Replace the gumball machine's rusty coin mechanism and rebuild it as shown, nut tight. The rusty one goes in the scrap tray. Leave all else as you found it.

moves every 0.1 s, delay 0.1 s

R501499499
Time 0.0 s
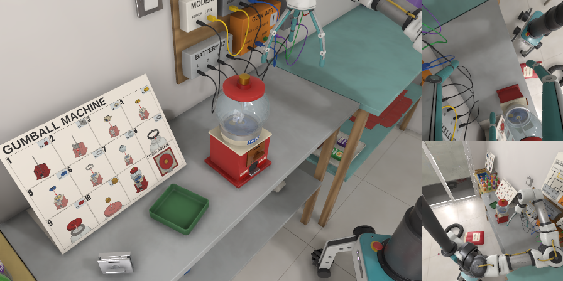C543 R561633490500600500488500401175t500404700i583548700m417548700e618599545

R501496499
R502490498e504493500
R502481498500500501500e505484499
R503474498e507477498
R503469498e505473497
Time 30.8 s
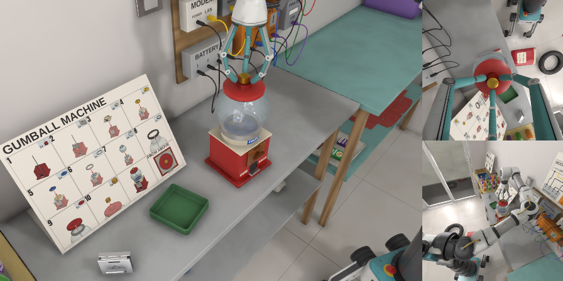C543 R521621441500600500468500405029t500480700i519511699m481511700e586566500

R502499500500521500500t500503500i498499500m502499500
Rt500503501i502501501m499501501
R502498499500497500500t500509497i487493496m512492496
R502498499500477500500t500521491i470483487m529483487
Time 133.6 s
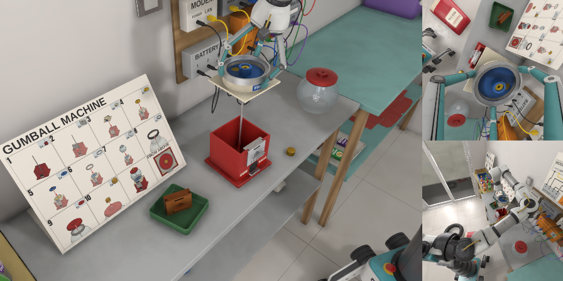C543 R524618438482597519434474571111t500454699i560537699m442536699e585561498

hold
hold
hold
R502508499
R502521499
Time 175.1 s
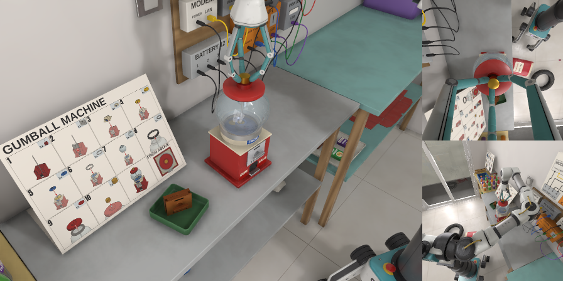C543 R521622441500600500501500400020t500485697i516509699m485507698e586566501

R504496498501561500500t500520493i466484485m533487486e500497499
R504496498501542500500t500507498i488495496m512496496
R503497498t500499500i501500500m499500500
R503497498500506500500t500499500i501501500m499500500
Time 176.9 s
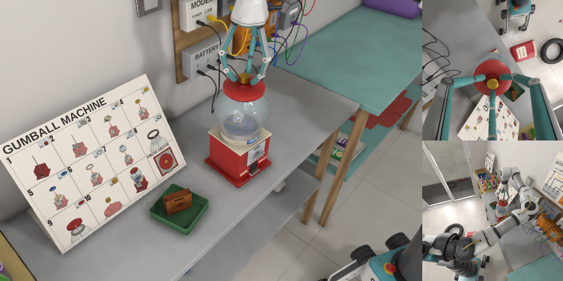C543 R521622441501600500487500401041t500473700i523513699m477513700e585566500

R502498499500436500500e501500501
R502498499500436500500
R502498499500436501500
R501499499500436501500
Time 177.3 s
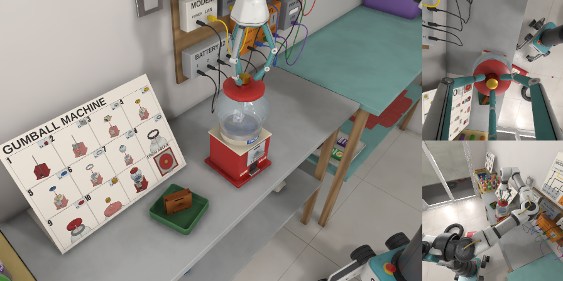C543 R522622441501600500554500416041t500473700i523513699m477513700e585566500

R501499500500436500500
R502498499500435500500
R502498499500435500500
R502499499500436500500e500500500
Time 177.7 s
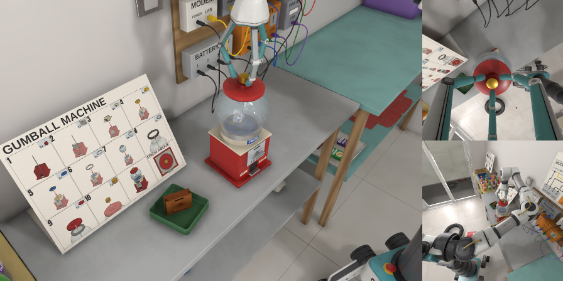C543 R522622441500600500600500492041t500473700i523513699m477513700e585568500

R502499500500436500500
R501498499500436500500
R502498499500436500500
R502499499500436500500
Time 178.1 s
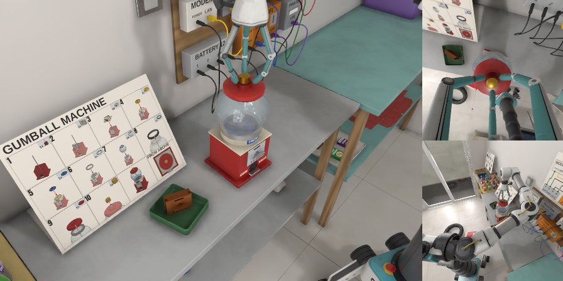C543 R522622441501600500575499566041t500473700i523513699m477513700e585568500

R502499499500436500500
R501499500500436500500e501502502
R501498499500436500500
R501498499499436500500
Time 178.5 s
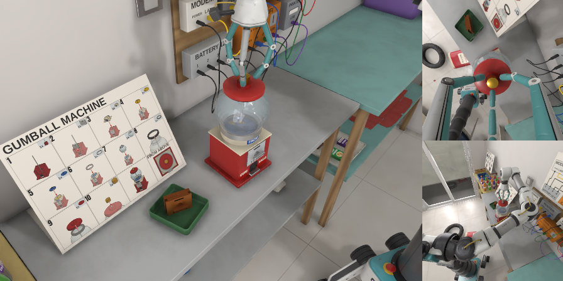C543 R521622441501600500504500600041t500473700i523513699m477513700e585568500

R502499499500436500500
R502499500500436500500
R502498499500435500500e501500501
R502498499500435500500
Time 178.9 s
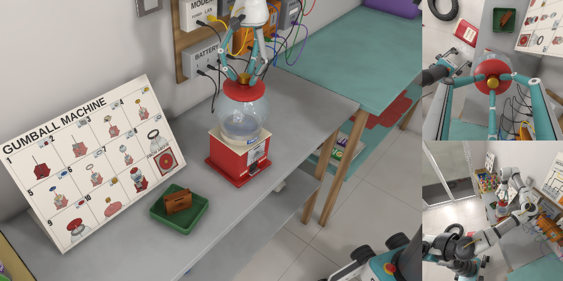C543 R522622441501600500438500579041t500473700i523513699m477513700e585569500

R501498499500436500500
R501499499500436500500t500504500i498499501m503499500
R501499499500436500500t500510500i493496501m508496500
R502499499500440500500t500503500i498499500m502499500
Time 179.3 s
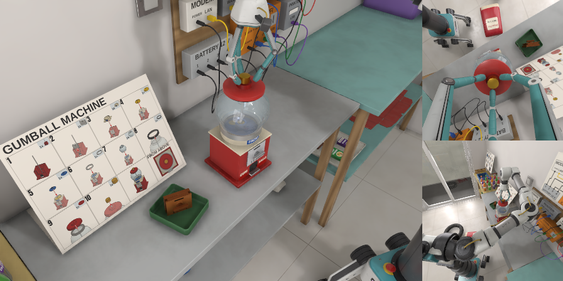C543 R521622441500600500400500509037t500475700i522512700m478512700e585569500

R502498499500458500500t500510497i487493496m513493496
Rt500504500i497498500m502499500
R502498499500494500500t500504500i501501500m499500500
R502498499500503500500t500508497i488493496m512494496
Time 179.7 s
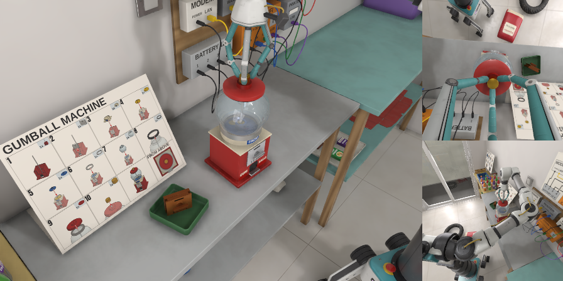C543 R522622441500600500407500463026t500482700i517510700m482510700e584570500

R502499500500522500500t500521491i472484487m529484487e501498501
R501499500500544500500t500531485i459477478m543476477
R501498499500558500500t500530487
R501497499500563500500i458482478m539475478
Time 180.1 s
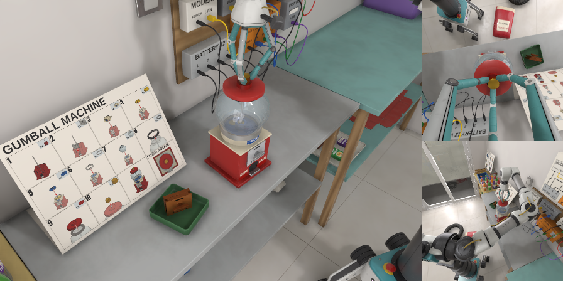C543 R522622441501600500400501506020t500485697i517505698m487511698e585569500

R501497499500564501500i456484479
R501497499500564501500i455486479m536473479e501497501
R501497499500564500500
R501497500500564500500i455487479
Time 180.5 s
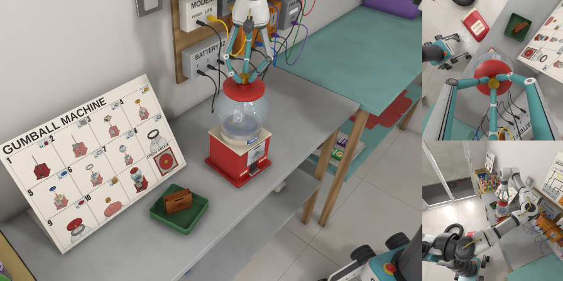C543 R522622441500600500427500569020t500485698i517505698m486510698e585569500

R501497501500565500500
R502497501500565500500
R502497501500565500500i455487479m539474478
R503497501500564500500e501498501
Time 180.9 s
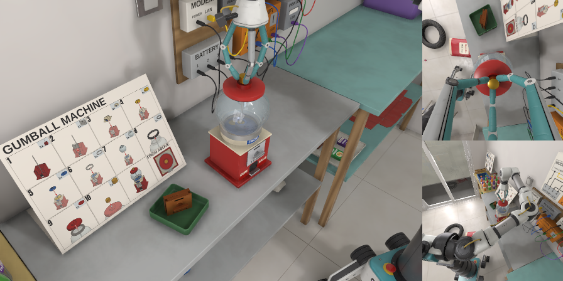C543 R521622440500600500510500599020t500485698i516507698m485509698e585569500

R503497501500564500500
R504497501500564500500
R504497501500564500500i457485479m541478478
R505497500500564500500e500499500
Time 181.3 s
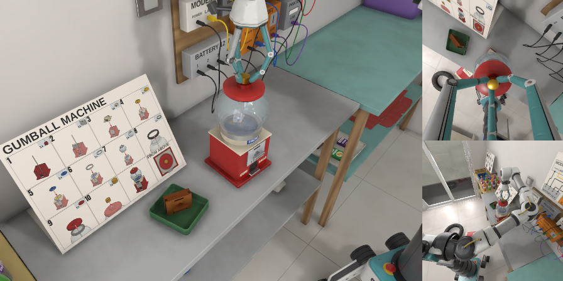C543 R521622441500600500579500561020t500485698i513509698m482506699e585568501

R505497499500564500500i460484480m543480478e501496500
R505497499500564500500
R505497498500564500500m544482478
R505497498500564500500
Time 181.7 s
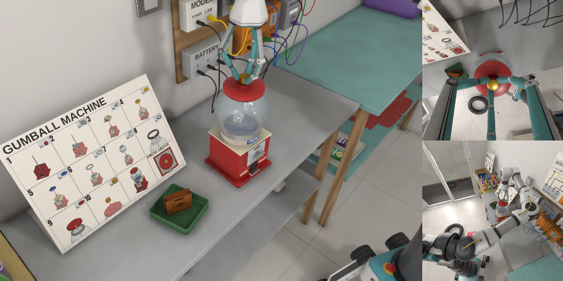C543 R521622441500600500599500485020t500485697i513510698m482506699e585567501

R504497497500564499500t500528488i461482480m545482477
R504497497500564499500
R503497497500564500500
R503497497500564500500e501496500
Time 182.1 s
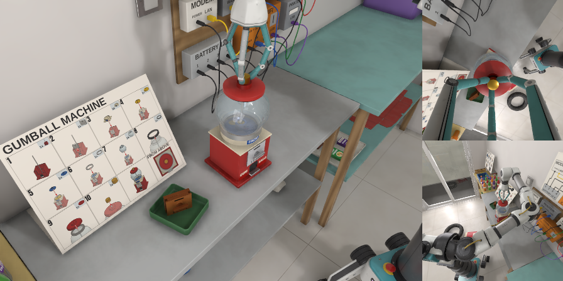C543 R521622442501600500566500425020t500485697i514509698m483507699e585567501

R503496497500564500500
R502496497500564500500
R502496497500564500500
R502497497500560500500t500521492i469487486m535486484
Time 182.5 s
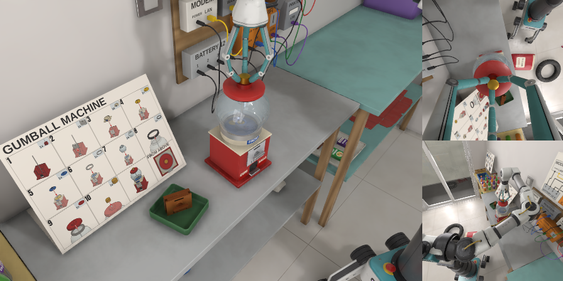C543 R522622441500600500491500400020t500486697i514509698m483508699e586566501

R501497497500542500500t500507497i489496496m512495496
R501497498t500499500i500501500m499500500
Rt500499500i500501500
Rt500499500i500502500m498500500
